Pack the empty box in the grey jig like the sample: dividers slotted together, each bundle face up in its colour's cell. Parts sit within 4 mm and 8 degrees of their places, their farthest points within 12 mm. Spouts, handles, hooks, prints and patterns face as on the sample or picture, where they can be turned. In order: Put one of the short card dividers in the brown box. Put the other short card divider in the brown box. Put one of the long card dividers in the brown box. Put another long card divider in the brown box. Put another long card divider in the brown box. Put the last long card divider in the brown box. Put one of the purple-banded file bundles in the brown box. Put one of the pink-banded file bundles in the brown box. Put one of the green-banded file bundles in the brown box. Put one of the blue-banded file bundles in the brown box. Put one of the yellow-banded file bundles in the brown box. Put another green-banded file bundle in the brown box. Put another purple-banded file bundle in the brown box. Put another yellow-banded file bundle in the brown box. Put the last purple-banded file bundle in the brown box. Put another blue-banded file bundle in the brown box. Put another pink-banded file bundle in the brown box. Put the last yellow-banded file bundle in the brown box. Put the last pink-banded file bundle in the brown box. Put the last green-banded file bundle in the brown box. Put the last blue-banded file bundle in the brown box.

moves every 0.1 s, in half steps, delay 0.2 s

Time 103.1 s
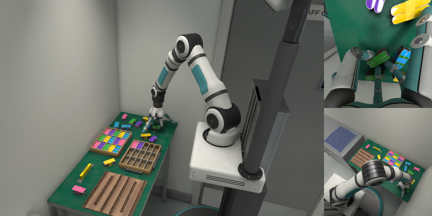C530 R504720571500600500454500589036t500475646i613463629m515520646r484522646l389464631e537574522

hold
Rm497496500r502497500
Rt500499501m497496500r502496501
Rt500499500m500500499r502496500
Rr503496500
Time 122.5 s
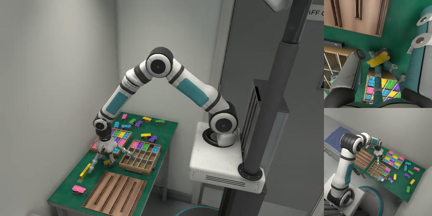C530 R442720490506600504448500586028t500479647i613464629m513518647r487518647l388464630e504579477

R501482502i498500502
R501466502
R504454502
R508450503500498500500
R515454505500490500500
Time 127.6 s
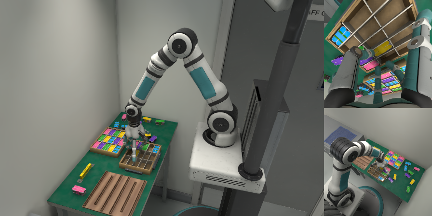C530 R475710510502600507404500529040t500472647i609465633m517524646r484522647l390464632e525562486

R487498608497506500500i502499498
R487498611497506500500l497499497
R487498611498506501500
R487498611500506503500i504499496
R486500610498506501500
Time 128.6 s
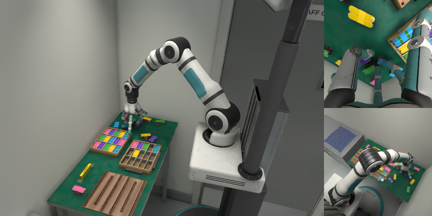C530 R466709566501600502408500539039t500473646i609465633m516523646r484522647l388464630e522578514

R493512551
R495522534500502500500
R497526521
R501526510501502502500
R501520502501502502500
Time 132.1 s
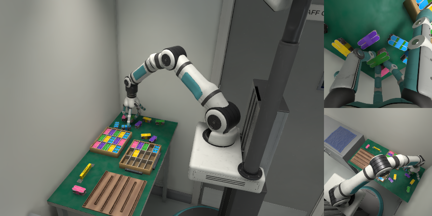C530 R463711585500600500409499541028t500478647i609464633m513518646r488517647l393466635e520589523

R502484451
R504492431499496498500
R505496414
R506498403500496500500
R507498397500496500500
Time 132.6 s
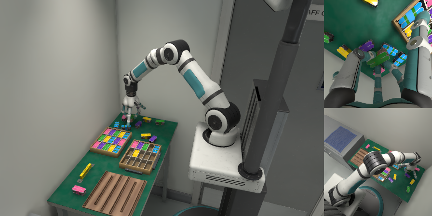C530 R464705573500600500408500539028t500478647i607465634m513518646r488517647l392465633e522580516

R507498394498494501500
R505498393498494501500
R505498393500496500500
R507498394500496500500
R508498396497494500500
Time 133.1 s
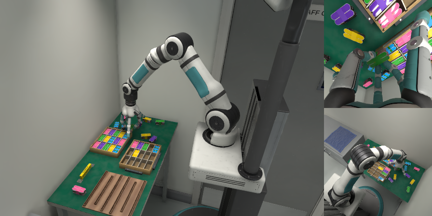C530 R466705545500600500406500534028t500478647i607465634m513518646r488517647l392465633e523570503

R508498398497494500500
R504498410
R505502422500498500500
R505508441500496500500
R505516456
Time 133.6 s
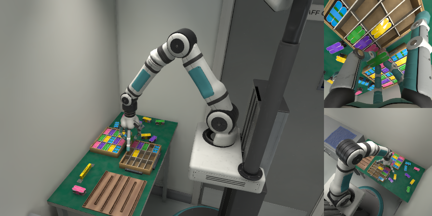C530 R467705517500600500405500531028t500478647i607465634m513518646r488517647l392465633e525563490

R502520475
R502520490
R503512497498498501500
hold
hold
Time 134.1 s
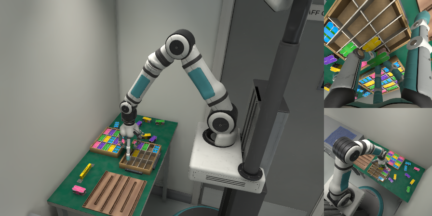C530 R468710507500600500404500529028t500478647i607465634m513518646r488517647l392465633e523563486

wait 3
R501498502
hold
R501498502
R501498502
hold
hold
R503502500502500499500
R503506500
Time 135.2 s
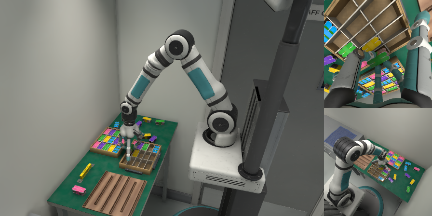C530 R468710507500600500404500528028t500478647i607465634m513518646r488517647l392465633e522564486

R500508500502498499500
R501510502
R503512500
R503514500
R500512500
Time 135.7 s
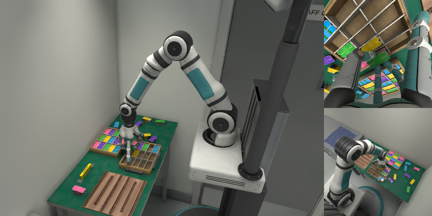C530 R468712507501600501404500527028t500478647i607465634m513518646r488517647l392465633e521565486

R500510500
R503506500
hold
hold
Rt500501499i501500499r500499500
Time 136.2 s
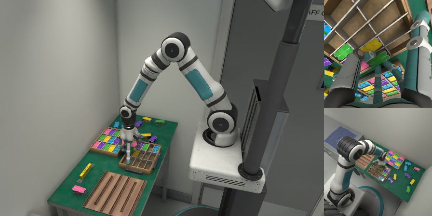C530 R467715507501600501404500527027t500478647i607465634m513518646r488517647l392465633e519567487

Rt500499500i501500500m499500500r500499500l499500500
Rm500501500r499500500
Rm501501500r499501500
Rt500499500i500499500m501502500r499502500l500500501
Ri498500502m502502500r498502500
Rt500498500i499500501m503503501r497503501
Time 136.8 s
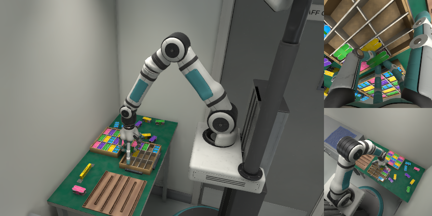C530 R467715507500600501404500527029t500477647i607465634m513518646r488517646l391465633e519567487

Ri500501500m503504501r497503501
R503494503i501500499r497504501l499500499
R503482503m503504501
R503472513500502500500t500497500i503499497m503503501r497504501l497499498
R507472526500504500500i505498496m501501500r499502500l495498496
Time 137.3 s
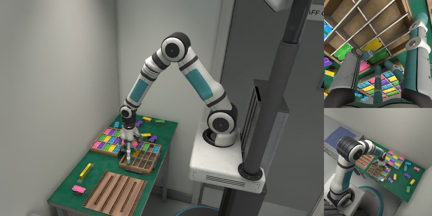C530 R468714507501600501404500527036t500475647i605466636m515521646r485520647l393465635e519566487

R507478542500504500500i504499497
R507488557500504500500i504499497m499499500l496499497
R508494574498506501500t500500499i504499496
R511498590498508501500i504498496
R513498602500508500500
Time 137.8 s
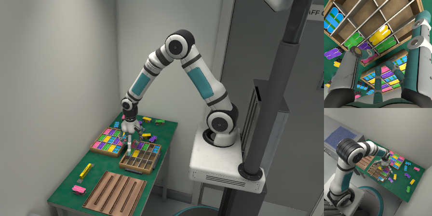C530 R469709518500600501405500531040t500472647i608465634m517523647r484523647l389464631e523564490

R515498603500508500500i505498495
R513498602500508500500i504499496
R512498600502506499500
R512498603503506500500
R513500602501508502500
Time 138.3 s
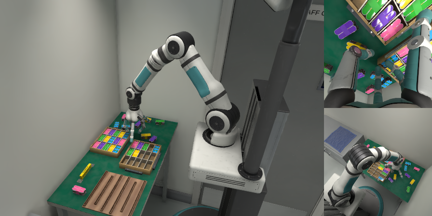C530 R471709545500600500407500538040t500472646i609465633m516522647r484523647l388464630e524569503

R513498595501508502500
R509498584501506502500
R509502569500506500500
R507508554
R505514540503504500500
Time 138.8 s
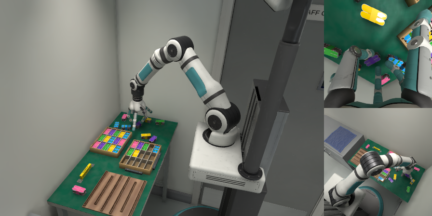C530 R474709571500600500410500543040t500472646i609465633m516522647r484523647l388464630e526577515

R505522527
R504526517500502500500
R502524509500502500500
R501518502
hold
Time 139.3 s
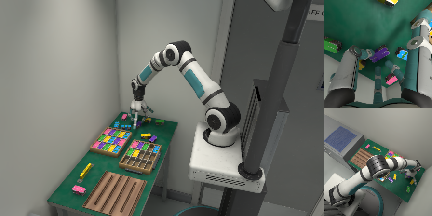C530 R475715580500600500411500546040t500472646i609465633m516522647r484523647l388464630e525584522

hold
hold
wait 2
R500498497
hold
hold
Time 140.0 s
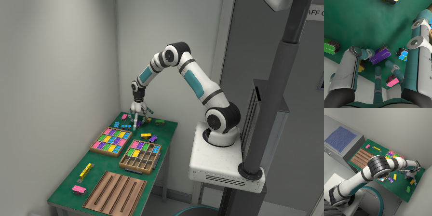C530 R474717580500600500411500546040t500472646i609465633m516522647r484523647l388464630e524585523

hold
R503498500
R503502503
R501506502
R500508500t500501500m499499500r501498500
R502508499
R502510499i503499497m499499499r501498499l502500502
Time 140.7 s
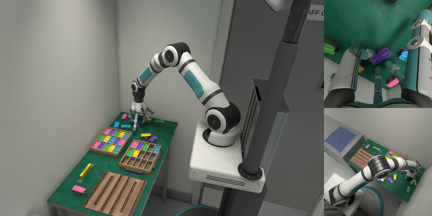C530 R475718580500600500411500546040t500472646i609465633m516522647r484523647l388464630e524586523

Rt500502500i504499496m499499500r500499500l499500499
Rt500501500i503499497m499499500r501499500l501500501
R502498499i504499496l499500499
Rt500503500m498497500r502497500
Rt500504500m497496500r503496500l498499498
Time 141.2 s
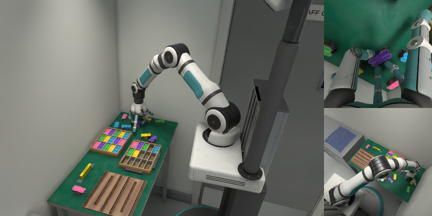C530 R474720580500600500411500546036t500474646i608465633m515521646r485521647l389464631e523587524

Rt500504500m497496500r503496500
Rt500504500m497496500r503496500
Rt500499500m497496500r503495500
Rt500501499m499499499r501498499
Ri503499497l502501501
R503496497i502499498r500500499l502501502
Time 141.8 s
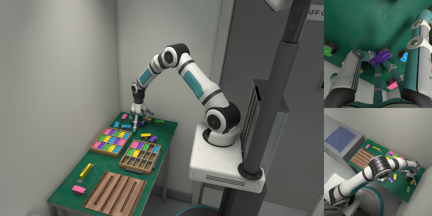C530 R474720580500600500411500546027t500477647i608465633m512516647r488517648l387463629e523587524

R502482499m501500499
R502466499
R502452496
R502446493
R504452483
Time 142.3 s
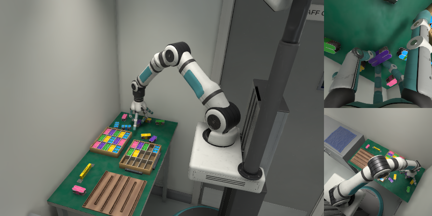C530 R475715580500600500411500546027t500477646i608465634m512517646r488517647l390465632e524585523

R506464474500498500500
R509474461500496500500i502499498m500499500r500499499l500499500
R511484448500496500500
R514492430500496500500
R518496413500494500500
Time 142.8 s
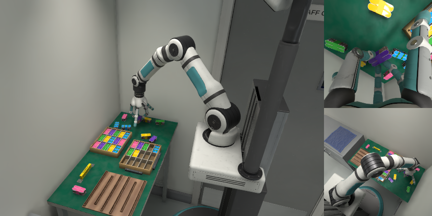C530 R476706575500600500411500545027t500477646i608465634m512517646r488517647l390464632e528576517

R520498401500494500500
R521498395499494498500
R522498394497492500500
R522498394498492501500
R522500394500494500500
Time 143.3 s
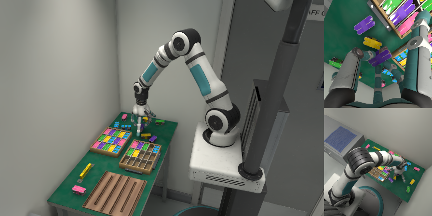C530 R481705549500600500408500540027t500477646i607465634m512517646r488517646l390464632e531566505

R522500394499494498500
R521498395497492500500
R521498398498492501500
R520500409500494500500
R516502423500496500500
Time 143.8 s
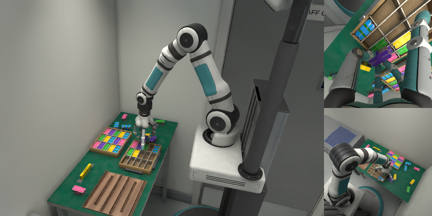C530 R487705520500600500406500533027t500477646i607465634m512517646r488517646l390464632e534558492

R513508441497496500500
R512514456497496500500
R508520475
R505520488500498500500
R503512497
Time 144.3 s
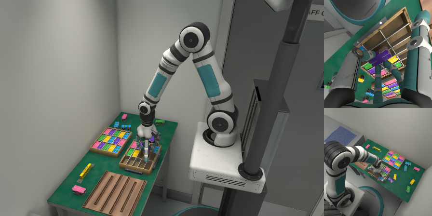C530 R491708502500600500404500529027t500477646i607465634m512517646r488517646l390464632e536555483

hold
R501500502498500501500
hold
hold
hold
